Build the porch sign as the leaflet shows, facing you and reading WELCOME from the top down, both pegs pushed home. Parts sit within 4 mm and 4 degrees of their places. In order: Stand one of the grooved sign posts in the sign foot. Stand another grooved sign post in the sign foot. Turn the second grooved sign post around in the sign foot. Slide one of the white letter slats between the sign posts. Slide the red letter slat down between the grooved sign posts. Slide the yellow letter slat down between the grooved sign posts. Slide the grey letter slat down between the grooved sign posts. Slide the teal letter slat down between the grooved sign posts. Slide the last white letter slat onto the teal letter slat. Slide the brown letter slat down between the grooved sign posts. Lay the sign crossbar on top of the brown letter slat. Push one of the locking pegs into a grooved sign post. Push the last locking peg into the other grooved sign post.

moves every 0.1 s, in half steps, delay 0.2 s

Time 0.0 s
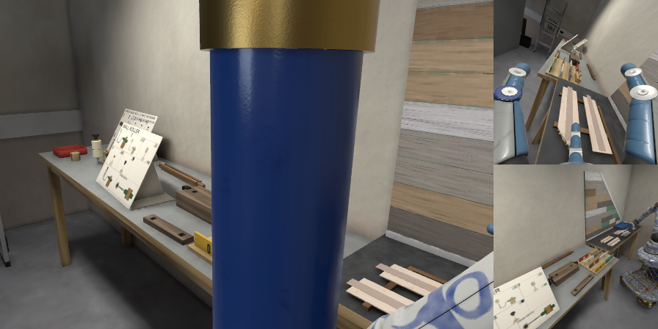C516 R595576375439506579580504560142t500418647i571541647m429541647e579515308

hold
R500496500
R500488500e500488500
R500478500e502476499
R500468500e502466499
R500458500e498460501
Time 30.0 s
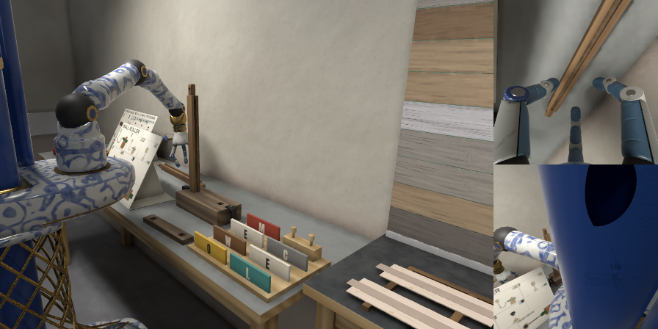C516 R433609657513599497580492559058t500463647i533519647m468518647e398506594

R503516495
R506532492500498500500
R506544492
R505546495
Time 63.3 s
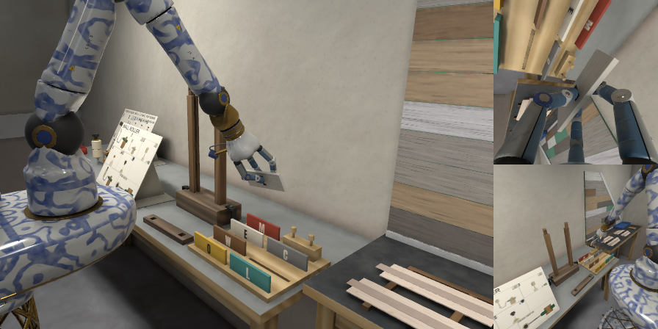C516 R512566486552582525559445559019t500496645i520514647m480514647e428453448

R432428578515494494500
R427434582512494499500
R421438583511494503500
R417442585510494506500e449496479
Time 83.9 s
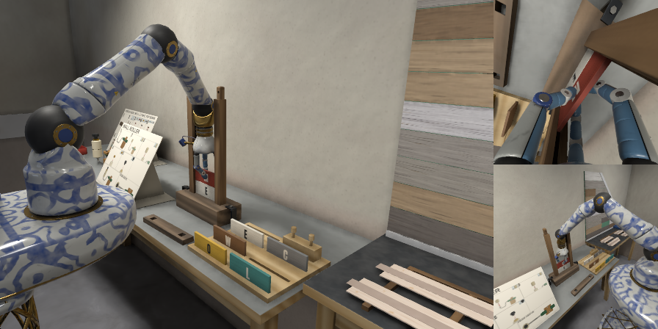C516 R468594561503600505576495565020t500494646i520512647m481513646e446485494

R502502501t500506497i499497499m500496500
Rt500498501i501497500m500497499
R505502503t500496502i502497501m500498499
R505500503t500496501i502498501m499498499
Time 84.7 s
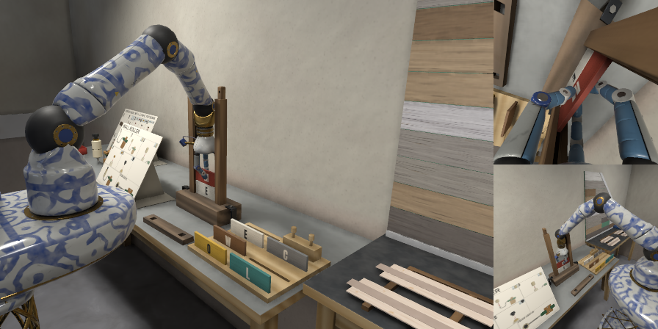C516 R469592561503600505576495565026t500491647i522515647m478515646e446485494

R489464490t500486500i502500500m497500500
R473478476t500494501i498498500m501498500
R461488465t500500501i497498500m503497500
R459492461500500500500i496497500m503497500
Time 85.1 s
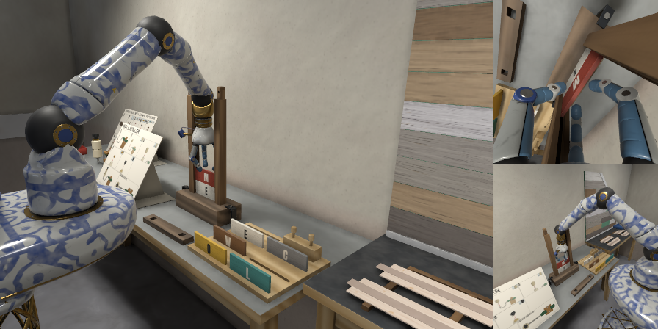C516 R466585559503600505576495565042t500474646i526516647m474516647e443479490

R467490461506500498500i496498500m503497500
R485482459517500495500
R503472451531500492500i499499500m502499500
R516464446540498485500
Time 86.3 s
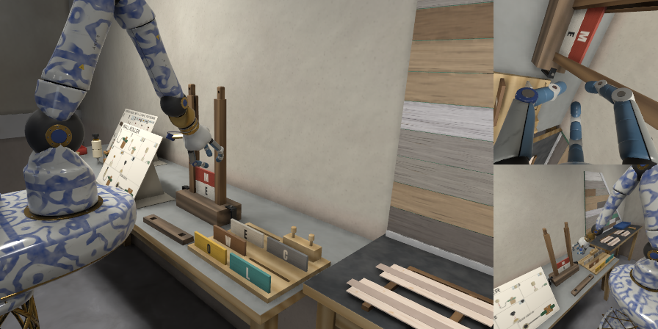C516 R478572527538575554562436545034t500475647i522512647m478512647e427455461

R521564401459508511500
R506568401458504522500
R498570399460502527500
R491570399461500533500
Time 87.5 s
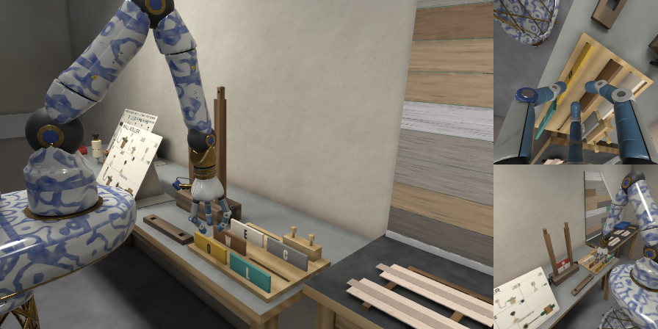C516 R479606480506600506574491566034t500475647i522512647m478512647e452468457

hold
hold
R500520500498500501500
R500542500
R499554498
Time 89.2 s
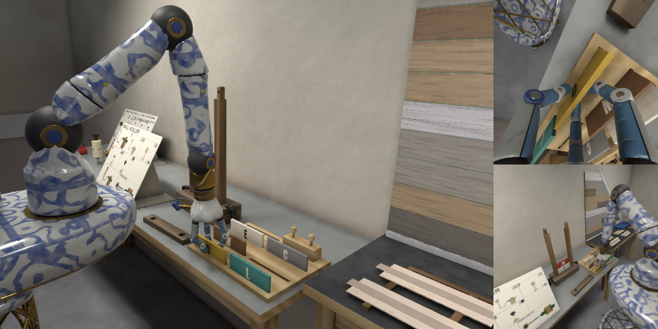C516 R478620479506600504574493566025t500485647i520512647m480512647e460478467

Rt500513495
Rt500516492i499497499m500497500
Rt500515491i499495498m500495499
Rt500513492i498491497m500491498
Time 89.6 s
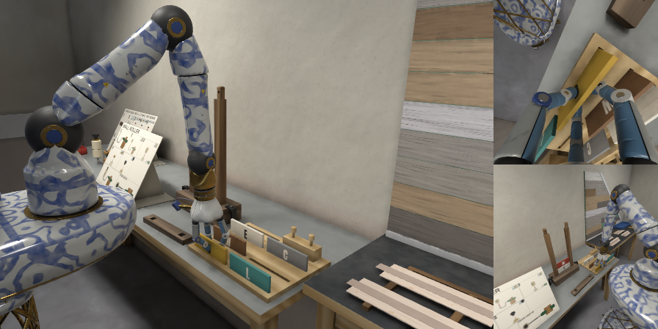C516 R478620479506600504574493566020t500496645i520515647m480515647e460478467

Ri498487497m500487498
Ri498484497m502484497
hold
hold
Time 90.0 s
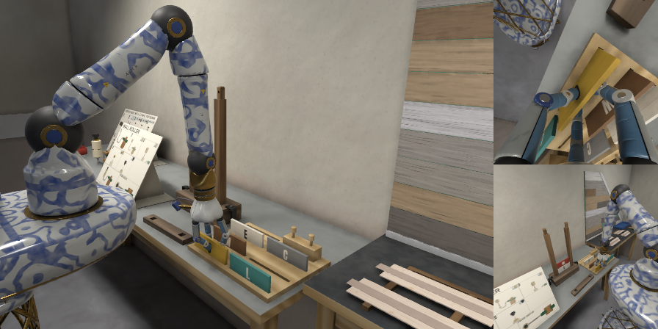C516 R478620479506600504574493566020t500496645i520514647m480514647e460478467

R500480500
R501460502
R501440512505500497500
R505428526508498490500
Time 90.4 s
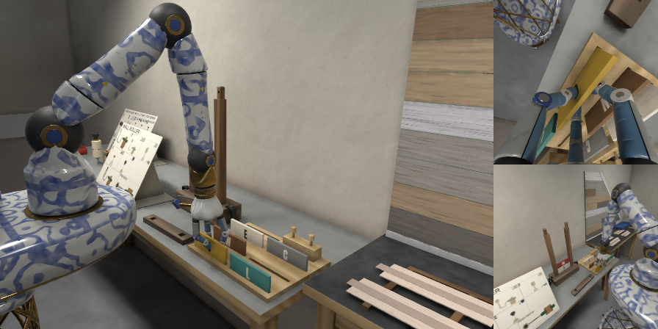C516 R478616479506600504574493566019t500494646i520512647m480512647e458475465

R510412545514498482500
R513402563520498476500
R513398573525496470500
R513400579527496470500
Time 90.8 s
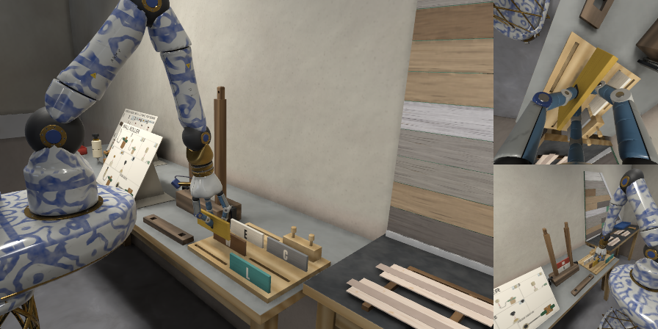C516 R481598488518597514572477566019t500494646i520512647m480512647e444463460

R510402582528496472500
R505402581528494472500
R499400579528492474500
R490398577527492478500
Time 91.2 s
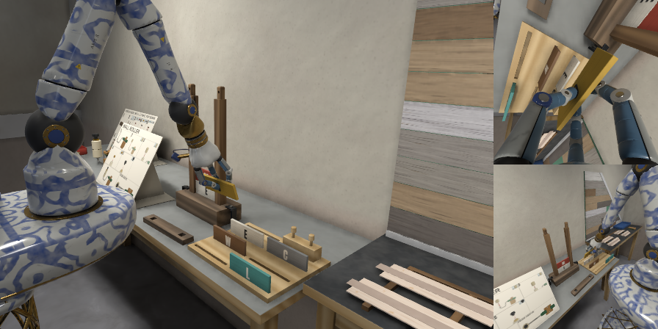C516 R483577506537587533562451561019t500494646i520512647m480512647e426454457

R481398574524492483500
R469398570522492488500
R456398566515494494500
R446400560508498500500
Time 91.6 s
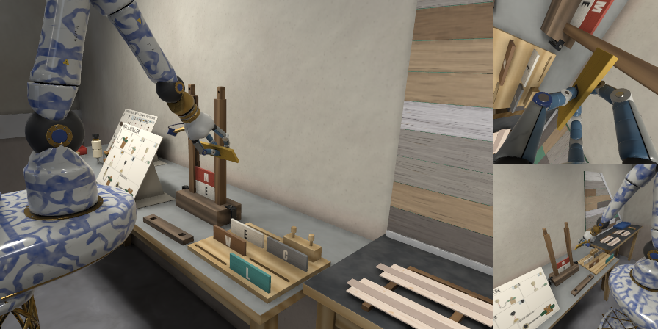C516 R480558520545576548552435555019t500494646i520512647m480512647e416451452

R438400560502500506500
R436402561496502507500e459498472
R439402564491506505500
R446404568490508503500
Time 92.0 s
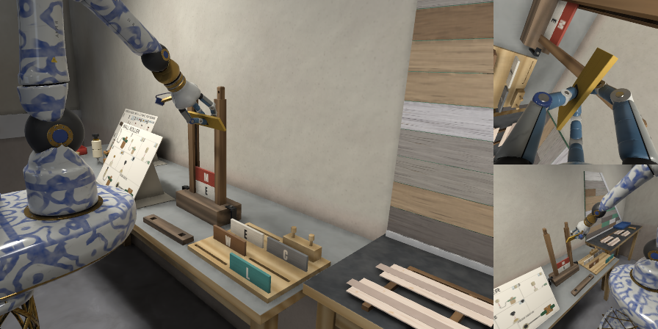C516 R467534534544574551553433552019t500494646i520512647m480512647e400449443

R459412571490510501500
R473426569489510499500
R492450554493508496500
R504476538
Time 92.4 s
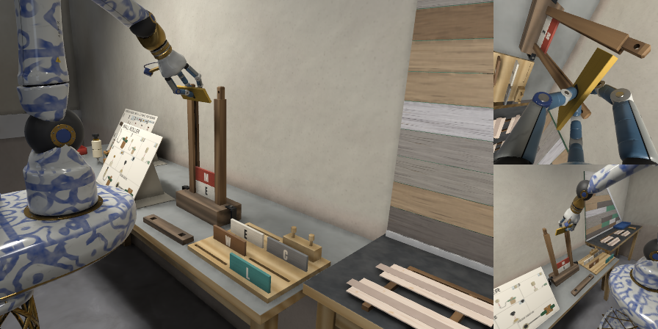C516 R459517546546577543556437553019t500494646i520512647m480512647e400449444

R506490521
R505496509500500500500
hold
R500500500
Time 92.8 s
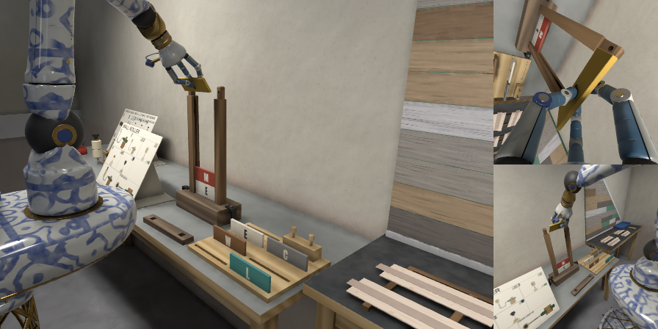C516 R459512553549578540557437554019t500494646i520512647m480512647e406450451

hold
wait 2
R513506509499502496500
R524510520498502494500
R527514524498502499500
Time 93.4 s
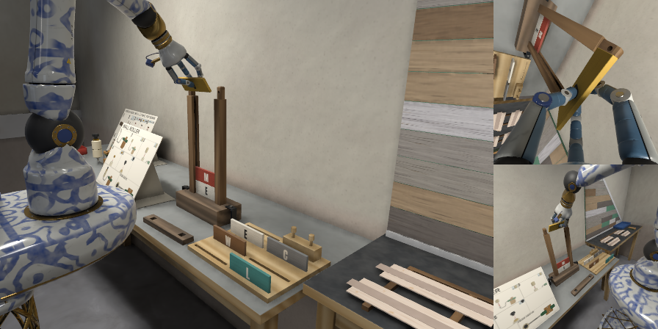C516 R460512554550577539556437553019t500494646i520512647m480512647e407450452

R524512518
R517510510497500503500
R512510505497500503500
R507508504497500505500
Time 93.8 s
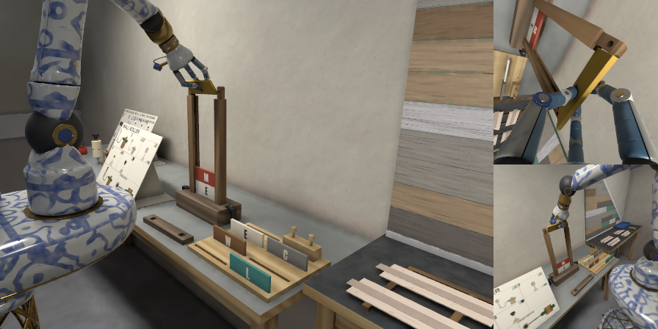C516 R465515558550578537557438554019t500494646i520512647m480512647e412451457

R503508503495500505500
R499504504494500508500
R497502505494500508500
R501502504495500512500
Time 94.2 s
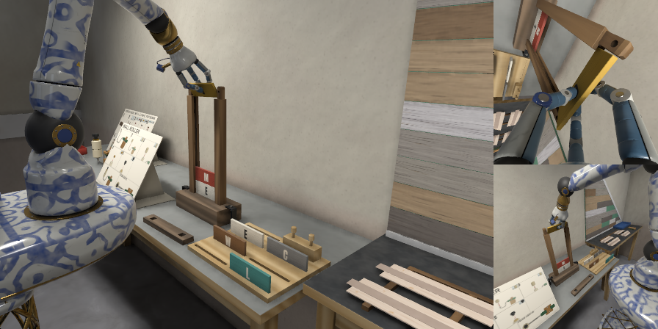C516 R465517558547581534559442556019t500494646i520512647m480512647e414452460

R505500503496502516500
R509500502489502522500
R511500503480500526500
R512500507477500529500
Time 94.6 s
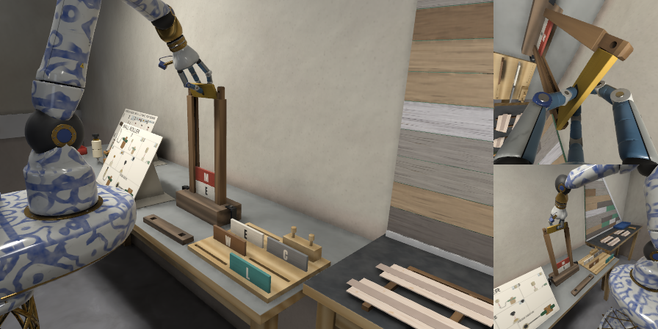C516 R466517559538588529566452558019t500494646i520512647m480512647e419454463

R512502507476500527500
R507502504484500517500
hold
hold
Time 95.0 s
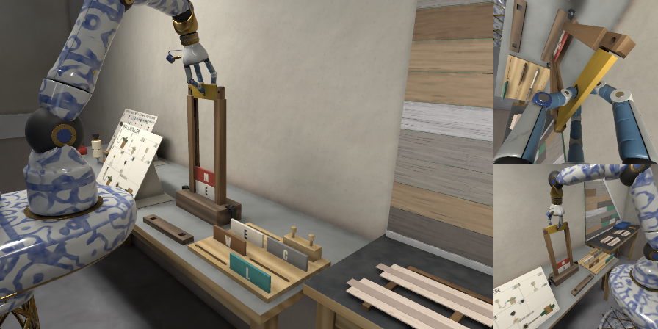C516 R467517560521597515572474564019t500494646i520512647m480512647e428460473

hold
hold
R502510501497500505500
R505524503493500512500
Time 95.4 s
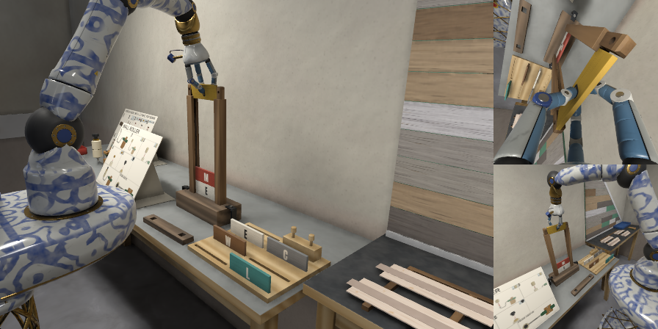C516 R467517560521597515572474564019t500494646i520512647m480512647e428460473

R508540506488500516500
R508554508486500518500
R505570505489500513500
R502586501
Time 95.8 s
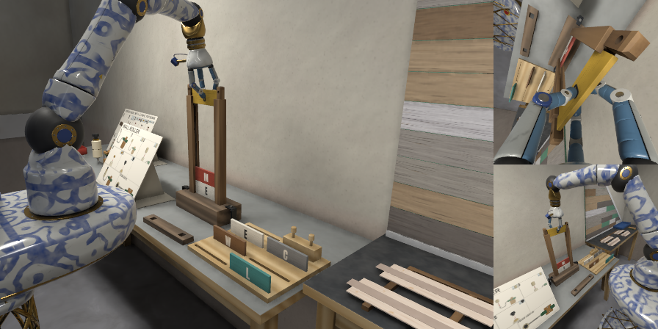C516 R468525561511599507574487566019t500494646i520512647m480512647e434465479

R499600498
R499608498500500500500
R500612500
R500612500
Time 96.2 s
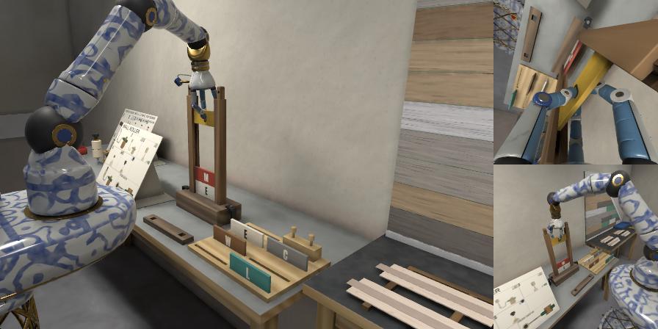C516 R468545561508600505574491566019t500494646i520512647m480512647e437469482

R498610499
R499606498
R500592500
R500574500
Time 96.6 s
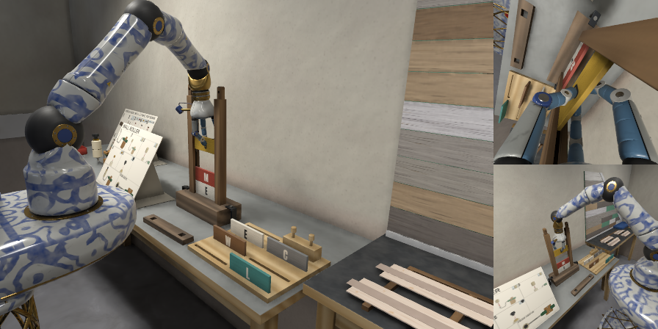C516 R468566561508600504575491566019t500494646i520512647m480512647e440473485

R499550498
R498532499
R500514500
hold
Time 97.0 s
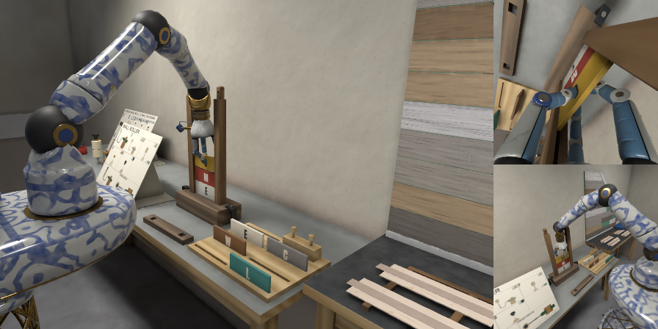C516 R468581561508600505574491566019t500494646i520512647m480512647e442478490

hold
R500504500t500511494i500499500m500499500
R502504501t500504498i500499500m500499500
Rt500499500i500499500m499499500
R505498503t500497501i501498500m499498500
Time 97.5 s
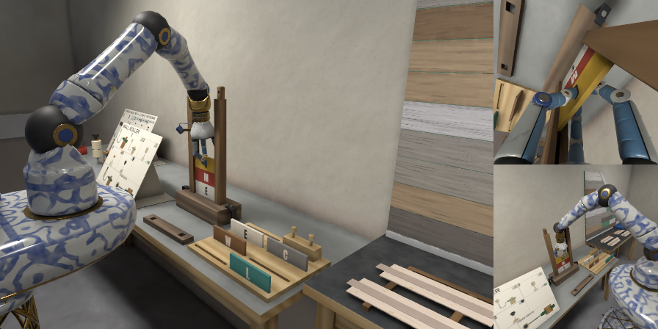C516 R468581561508600505574490566020t500495645i520514647m480515648e442478490

R502482501t500497501i502499500m498499500
R501464502t500498500i503500500m497500500e503490487
R498454499t500493499i505502499m495502499e500484484
R494458493t500483499i507503499m494503499e493480483
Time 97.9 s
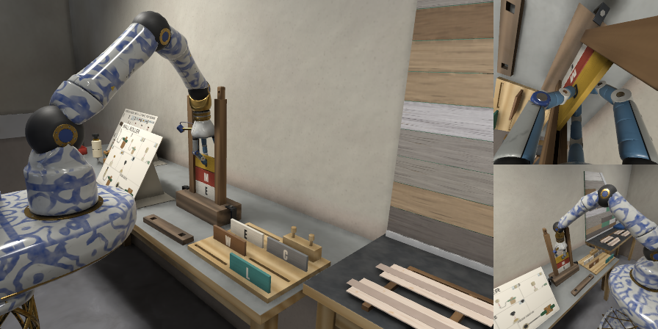C516 R469578561508600505574490566025t500490647i522513647m478514648e443478489

R478472481t500486500i504502499m496502499e484474479
R465484470i501500500m499500500e479468475
R459492463i498499500m502498500
R464496460502500501500i497498500m504498500
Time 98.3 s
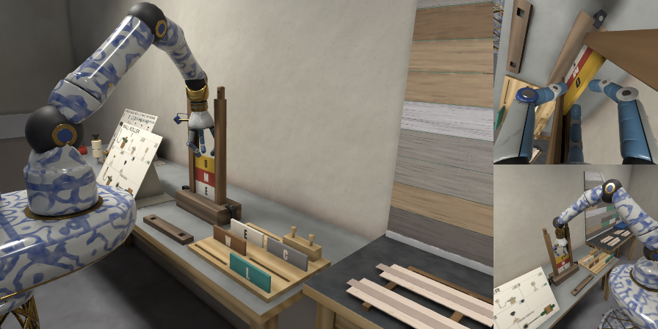C516 R465571558509599505574490566042t500475646i527516646m473516647e440472485

R485490450514500496500i496498500m504497500
R509482440525498491500i496498500m503498500
R530474426535498484500
R548470417540498479500
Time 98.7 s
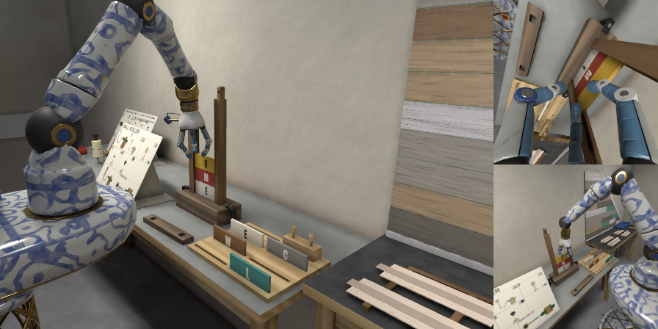C516 R461569548512598515574481565036t500475646i523513646m478513647e434463474

R562472409543500474500
R574478407539504469500
R586486411532506466500
R591496415524508465500
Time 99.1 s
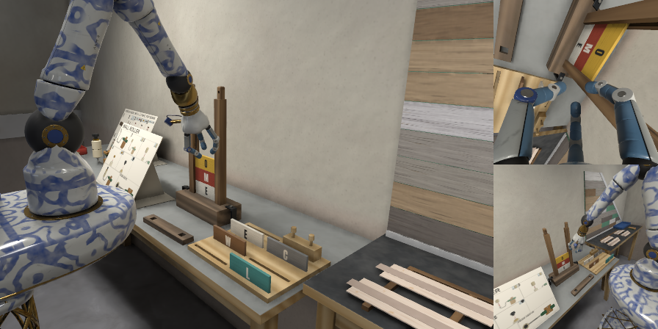C516 R474564530529586543567450555034t500475646i521513646m478512647e425453455

R597510420510510468500
R596524424499514473500
R596538426487514483500
R595550429477512492500
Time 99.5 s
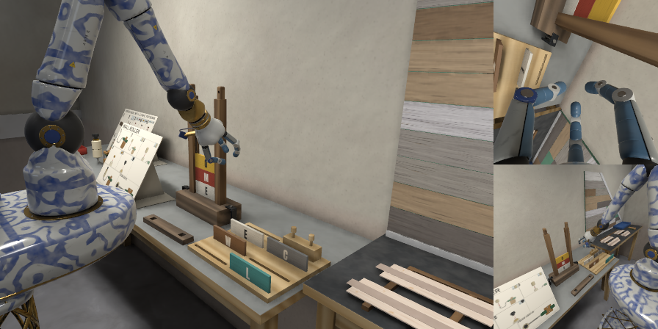C516 R494566514549573548558432545034t500475646i521513646m478512647e427454454

R589560430470510504500
R583566432469508515500
R578570429467506523500
R573574424467502532500
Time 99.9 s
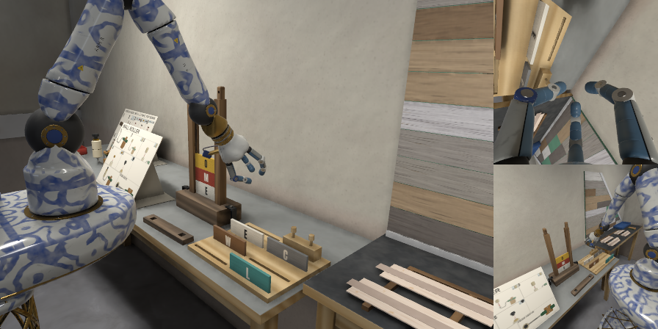C516 R513578499550581531561441553034t500475646i521513646m478512647e440460458

R568576422471498539500
R564574421476498542500e598578449
R555572427482496540500
R542568441487494537500
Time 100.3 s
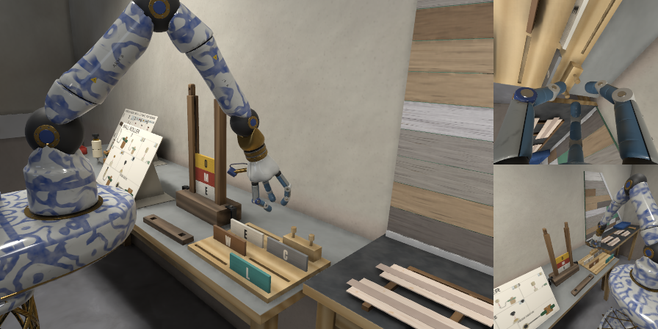C516 R527594482527596512573472563034t500475646i521513646m478512647e461474449

R528556457492496525500
R514540475495498514500
R504520491
R499508498
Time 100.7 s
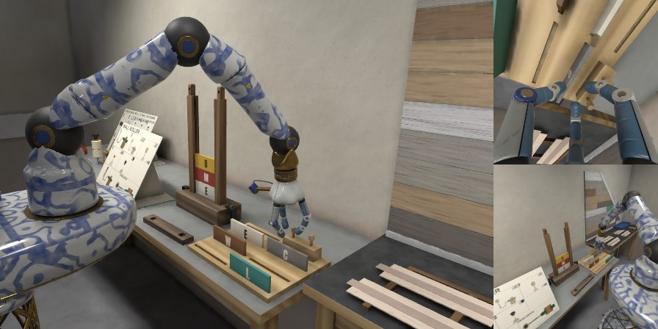C516 R532606472507600507574491566034t500475646i521513646m478512647e473489444

hold
hold
hold
R501518502
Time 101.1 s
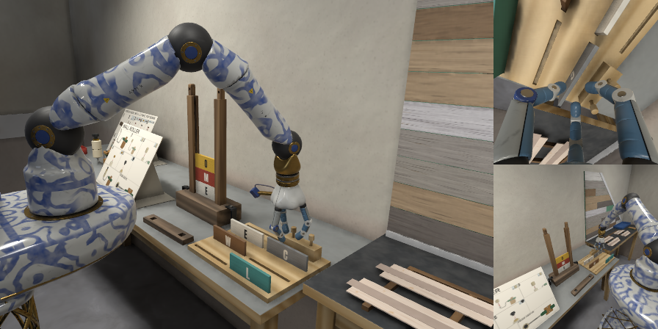C516 R532607472506600506574491566034t500475646i521513646m478512647e474489444

R499540504498500501500
R499552502
R498550501
R495540497
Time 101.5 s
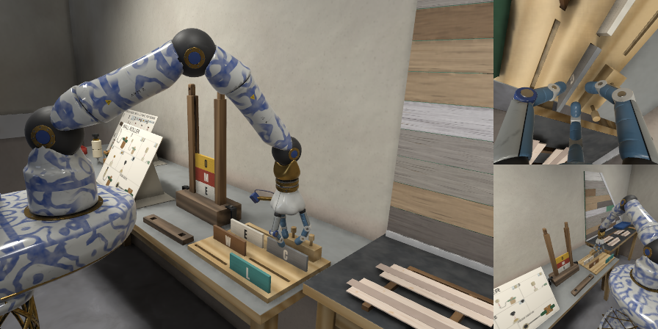C516 R532614473506600505574492567034t500475646i521513646m478512647e476494446

R496530499
R498516499
hold
hold
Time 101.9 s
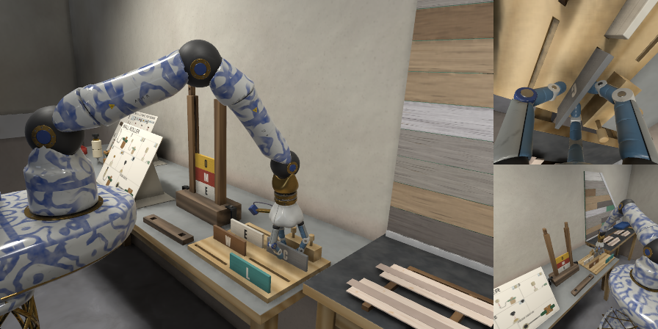C516 R532620472506600505574492567034t500475646i521513646m478512647e478498447

hold
hold
Rt500509500i498499500m502499500
Rt500511501
Rt500512500
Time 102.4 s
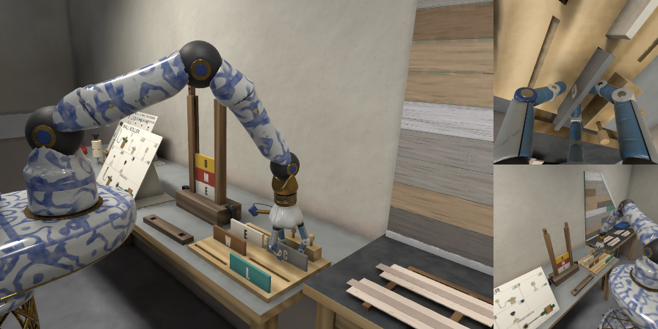C516 R532620472506600505574492567032t500477646i521513646m479512647e478498447

Rt500515497
hold
Rt500510496
Rt500513494i500498500m500498500
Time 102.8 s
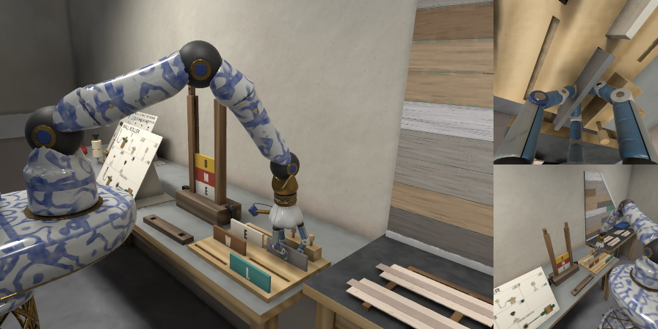C516 R532620472506600505574492567021t500492646i520513646m480513647e478498447

Rt500516493i501495501m500496500
Rt500515493i501493500m501493499
Ri500489499m501489498
Ri499485497m501485497
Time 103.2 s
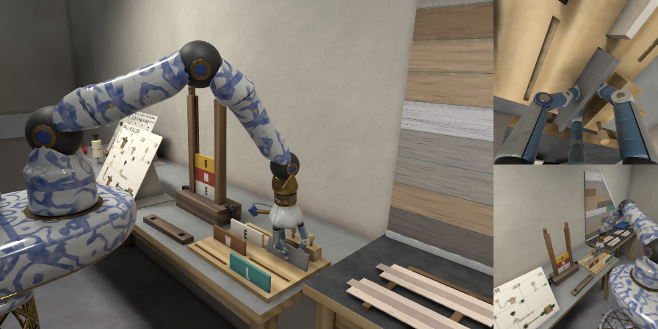C516 R532620472506600505574492567020t500497645i520515648m480516648e478498447

Ri498484495m502484495
R500496500
R500482500
R501462502i499498500m500498500
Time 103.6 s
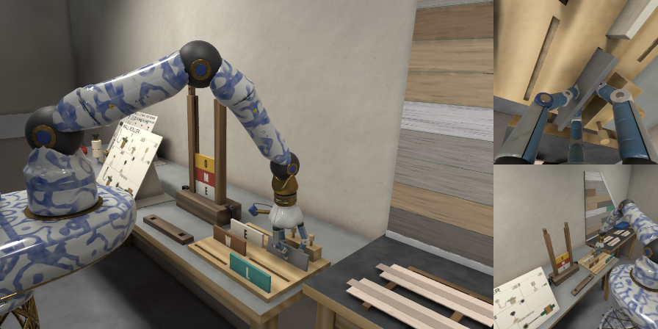C516 R532620472506600505574492567019t500494646i520513647m480513647e478497447

R497440505500500494500i499497499m501497500
R492422510502500485500i499496499m501495500
R487402520507502473500i499490498m501490499
R479388529511502464500i498486496m502486497
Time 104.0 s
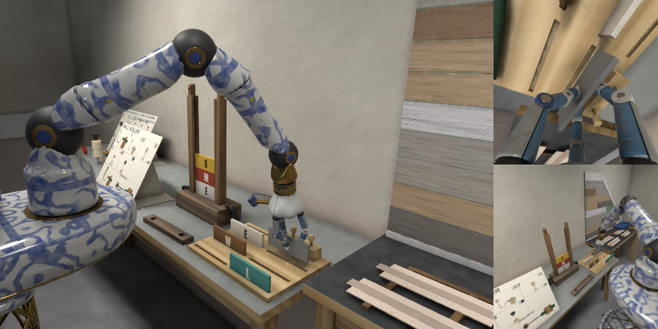C516 R531609473512599506574487567020t500497645i520516647m480516648e473488447

R468382536514502461500i497484496m503484496
R461384541516500460500
R454388545517498462500
R447394550516498467500
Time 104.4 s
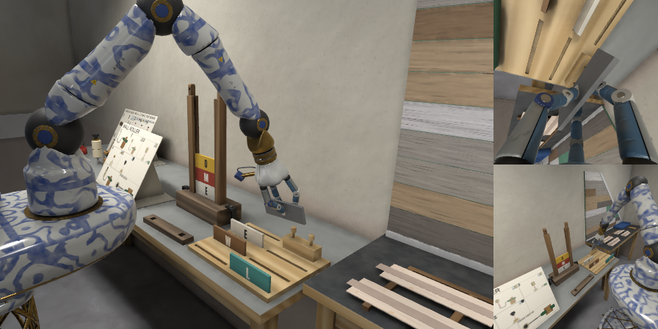C516 R526585481539591515567461563019t500495646i520513647m480513647e453467449

R440400554518498474500
R437406556518496481500
R431412558517496487500
R424418562514494492500
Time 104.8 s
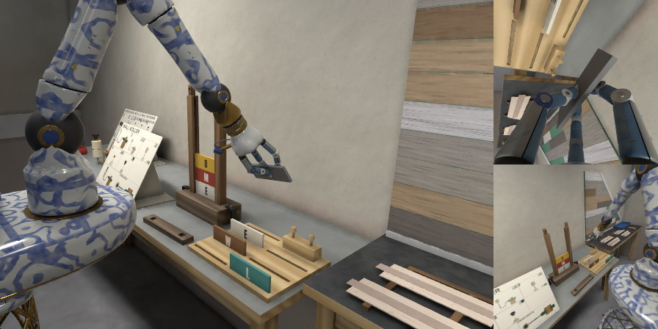C516 R514563492556578527556440558019t500495646i520513647m480513647e429454452

R421424567514494498500
R417430570513494503500
R415436575510494508500
R413438577509494510500e447496471
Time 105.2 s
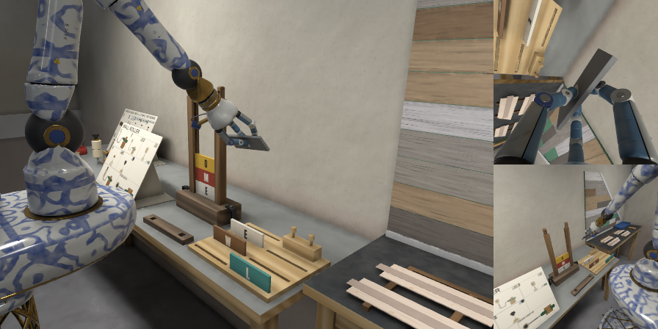C516 R498546505557573537552433553019t500495646i520513647m480513647e410449446

R414438579505496511500e460498474
R417440583503496512500
R419440584503498512500
R420440586501498510500
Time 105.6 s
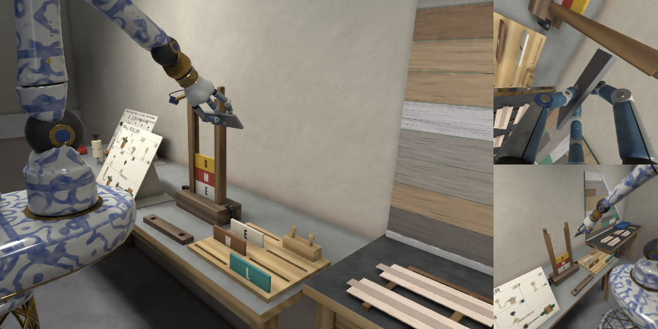C516 R480533520551575542555434551019t500494646i520513647m480513647e400449440

R425438589498498507500
R431438591497498505500
R445442587496500501500
R457450580496500499500
